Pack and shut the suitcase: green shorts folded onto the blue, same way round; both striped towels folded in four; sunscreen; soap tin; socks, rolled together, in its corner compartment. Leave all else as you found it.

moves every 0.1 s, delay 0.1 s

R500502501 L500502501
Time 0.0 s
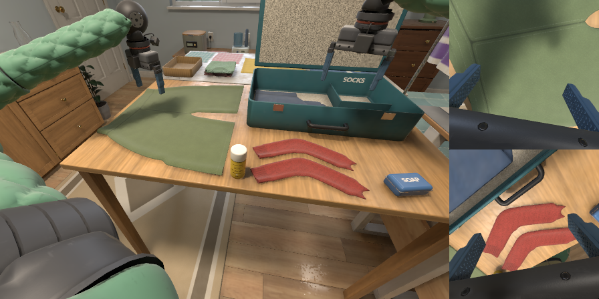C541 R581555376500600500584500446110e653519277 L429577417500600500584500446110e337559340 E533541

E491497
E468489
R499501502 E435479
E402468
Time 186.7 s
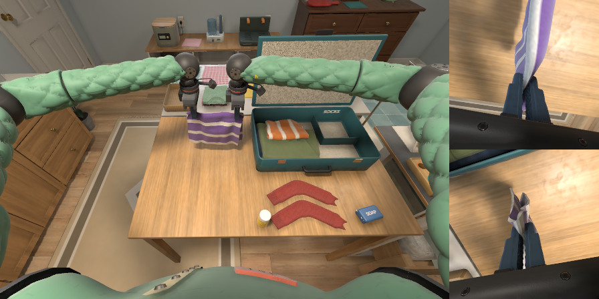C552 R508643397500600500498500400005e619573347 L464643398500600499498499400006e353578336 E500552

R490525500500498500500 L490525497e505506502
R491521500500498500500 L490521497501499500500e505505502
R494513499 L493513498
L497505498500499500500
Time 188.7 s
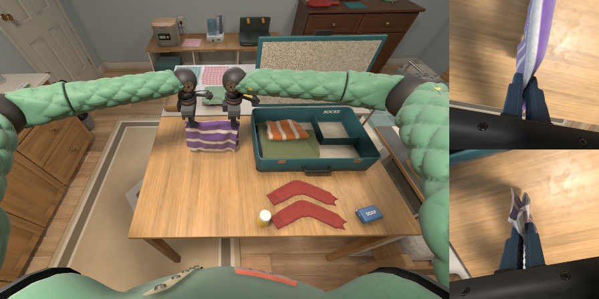C552 R505654398500600500501500400005e615579349 L461654397499600501501501400006e351583333 E500552

R500512485507499500500 L498513485507500500500
R500512484508499500500 L498513484507500500500
R499514482508500500500 L498514482508500499500
R498515482508500500500 L498514482509500499500
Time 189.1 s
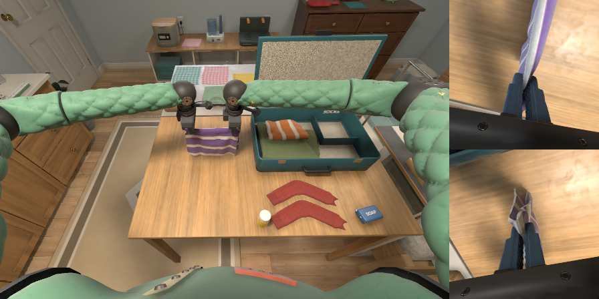C552 R505659391499599511501511401005e619582346 L460659391499599511501511401006e347585330 E500552

R499516481509500500500 L499516481508500500500
R500515481508500500500e515506489 L499516481507500500500
R500516480507500500500e515506489 L499516481508500500500
R500517481508500500500 L499517480508500500500
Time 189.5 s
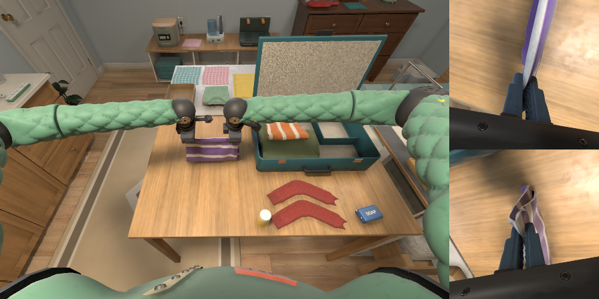C552 R506666384499597523501523403005e622585344 L460665383500597523501523403006e344589326 E500552

R500518480508500500500 L500518480507500500500
R499518480508500500500 L499519480507500500500e502511497
R499519480508500500500 L498519480508500500500
R499519481507501500500 L499518480508500500500
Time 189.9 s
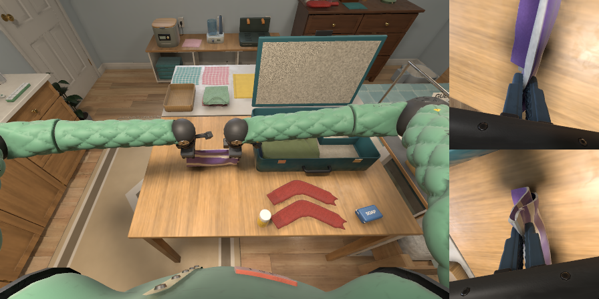C552 R506673374499594535501535406005e624591341 L461673374499594534501534406006e341594321 E500552

R499520480507501500500 L499521479507500500500
R499520481507500499500 L499521481506500500500
R500521480506500499500 L499521481506500500500
R500520482506500500500 L499520482506500500500
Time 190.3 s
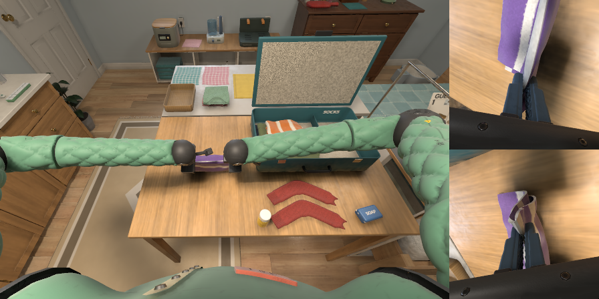C552 R506681366500590544501544410005e624599338 L461681365499590544501544410006e340600317 E500552

R499519482507500500500e507513489 L499519482506500500500
R499519482507500500500 L499520481506500500500
R499519482506500500500 L499519482506500500500
R498518483505500500500e504510492 L499518483505500500500e507515498
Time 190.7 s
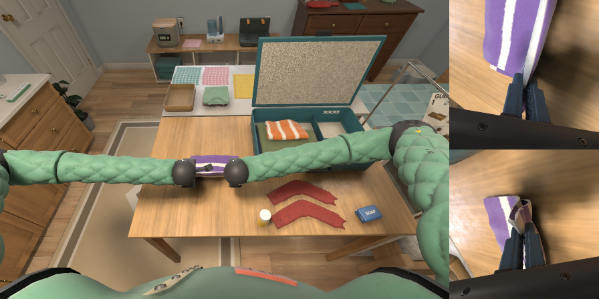C552 R506689357499585552501552415005e624606335 L461689357499585552501552415006e340607312 E500552

R498516485504500500500e493483514 L499516485504500500500
R497514487503500500500e476456536 L499514488503500500500
R498513488502500500500e460440547 L498515488503500500500
R499514487502500499500e446437548 L498515488504500500500
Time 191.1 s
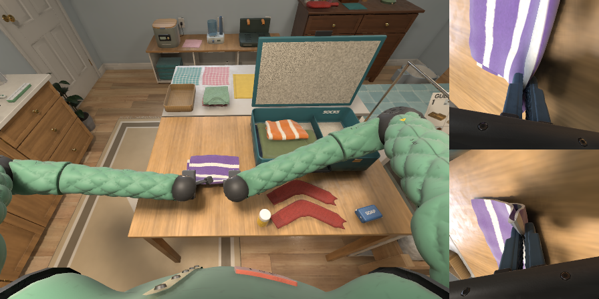C552 R505695351498582558500558418005e616600343 L461695350499582557501557418006e340612309 E500552

R500514486503500499500e436442543 L499514486504500500500
R501513487502501499500e437455531 L499512487503500500500
R502510491502501499500e448467521 L500510489502500500500
R502505496e477483509 L500506495
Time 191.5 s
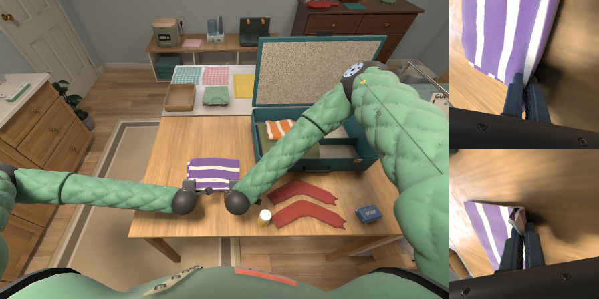C552 R506701344498579561501561421005e588578361 L461700344499579561501561421006e341617306 E500552

Re499496501
hold
hold
hold
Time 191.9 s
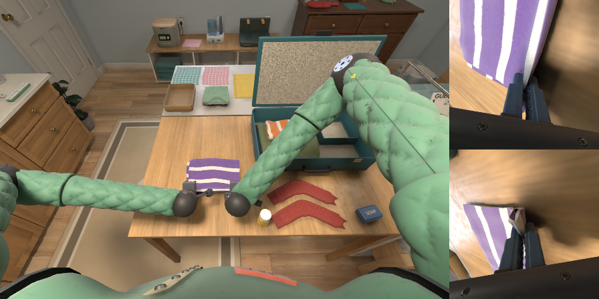C552 R507701344499579561500561421005e581573363 L461701343499579561501561421006e341618306 E500552

hold
R497501502 L497503502
hold
hold
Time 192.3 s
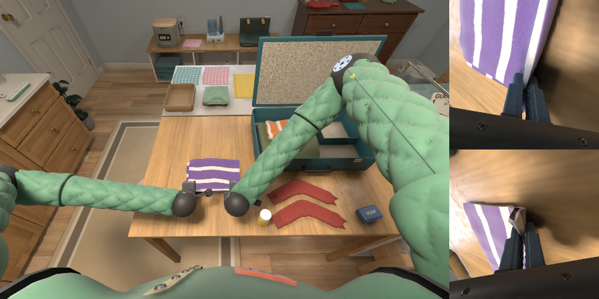C552 R506701344499579561501561421005e580573363 L461701344499579561501561421006e341617305 E500552

R500502501
hold
hold
R499501501500500500515 L499501501500500500514
hold
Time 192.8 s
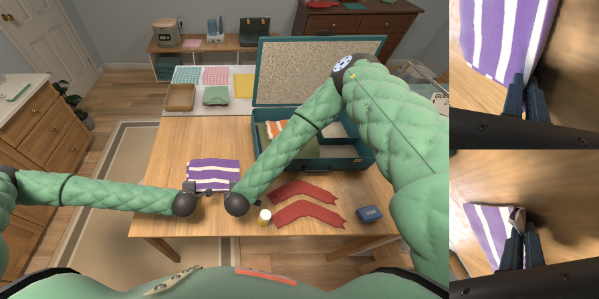C552 R506701344499579561500561421005e580574363 L461701344499579561501561421006e341617305 E500552

hold
hold
R499501501500500500508 L499502501500500500508
hold
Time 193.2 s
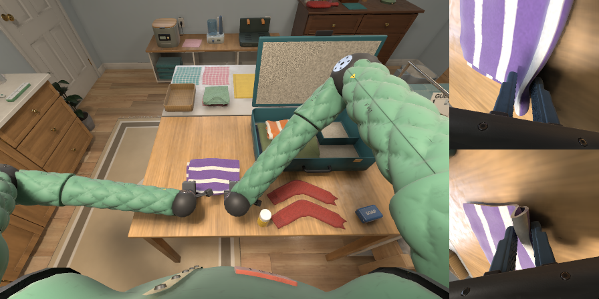C552 R506701344499579561500561421020e581574363 L461701344499579561501561421020e341617305 E500552

hold
R499498496 L499498496
R499493491500500500507 L499493491500500499507
R499487489497500500500e517497496 L499487489497500499500
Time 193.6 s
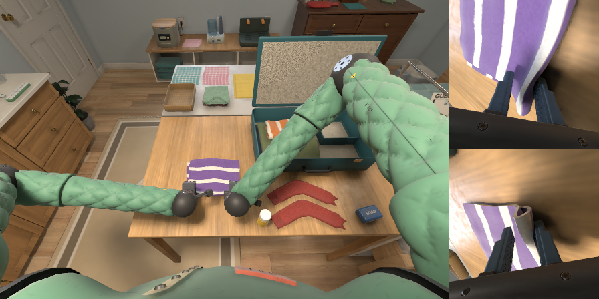C552 R506700343499579561500561421028e581573363 L461701343499579561500561421028e341617305 E500552

R499483491494500499509e531497493 L499483490494500500509
R500480493490500499500e541492491 L499480493490500500500
R500479496487500500506e545489489 L499480496487500500506
R499479498487500501500e544490487 L499479498487500500500
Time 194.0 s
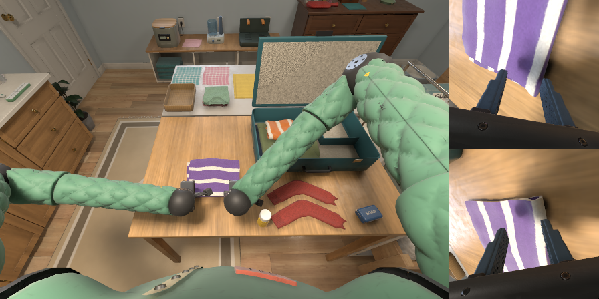C552 R507693339500584555501555416044e590572362 L461693338499584555501555416044e339614305 E500552

R498483499489500500500e540496487 L499482499489500500500
R498489500493500500500e528498490 L499490500493500500500
Re517499494 L499498501
hold
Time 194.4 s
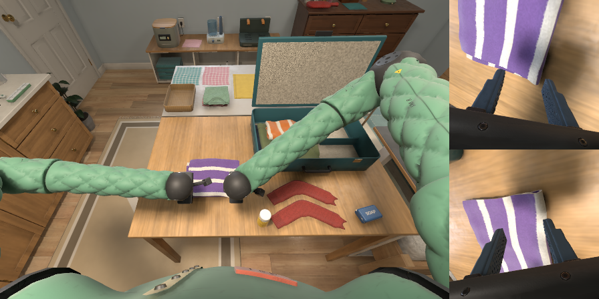C552 R506685338499591541500541409050e602570358 L461685337499591541501541409050e337608308 E500552

hold
hold
L499502501
R500502501
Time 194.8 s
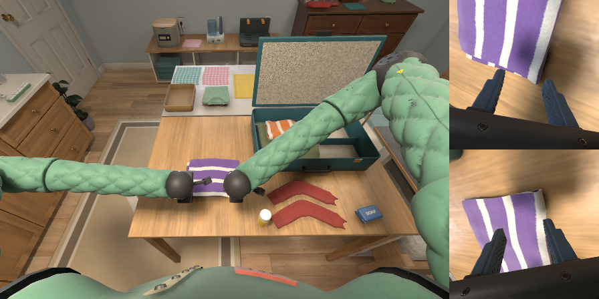C552 R506685338499591540500540409050e603570358 L461685337499591541501541409050e337607308 E500552

R501502502 L500502501
hold
hold
hold
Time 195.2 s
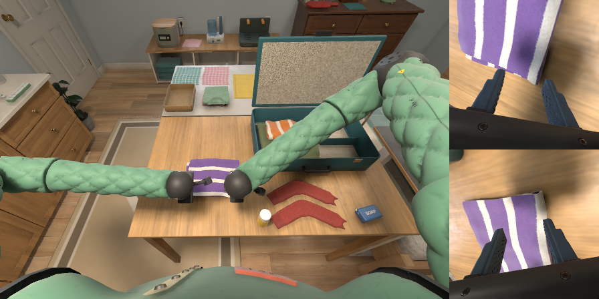C552 R507685338499591540500540409050e603570358 L461685337499591541501541409050e337608308 E500552

R499500506499502500500e515504493 L499502501499498499500
R499498512498505501503e522506490 L499502500498495498503
R500498516498507502500e523503490 L500502500497493498500
R500497517497508503500e519496492 L500501500497492497500
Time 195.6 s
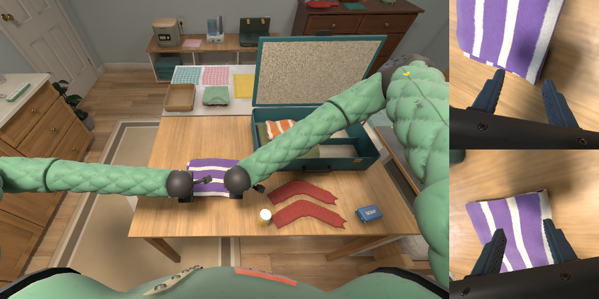C552 R507684341500592539495539408051e606571356 L461685337499592539506539408050e337608308 E500552

R500497519497509503500 L500501500497491497500
R499498521497510503500 L499502499496490497500
R499498522496511503500 L499502500496489496500
R499498522496512503504 L500502500496488496504
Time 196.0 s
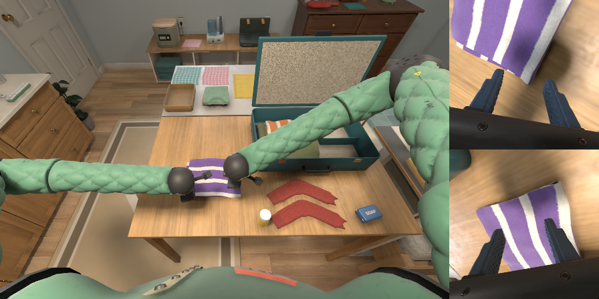C552 R507683349501594534480534408053e610570355 L461685337498594534521534408053e338610307 E500552

R499498522496513504500e515497493 L501503500495487496500
R499499523495513504500 L501503500495487496500
R499499523495513504500 L501502501495486496500
R499500521495514504504 L501502501495486495504e509508504
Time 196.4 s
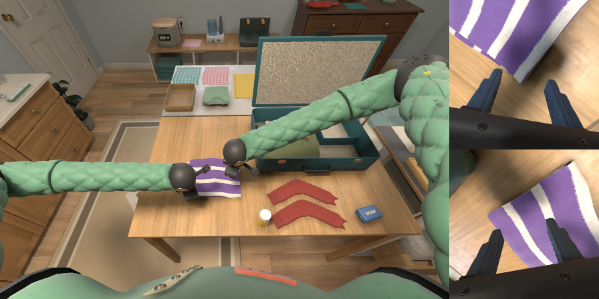C552 R507681359502596527461526412057e613570353 L462685336497596527541526412057e338613306 E500552

R499500519495515504500 L501503501495485495500
R499501518495515504500 L501503501495485495500
R498501515495515504500 L502503501495485496500
R496502513496516503500e509503495 L503503501495484497500
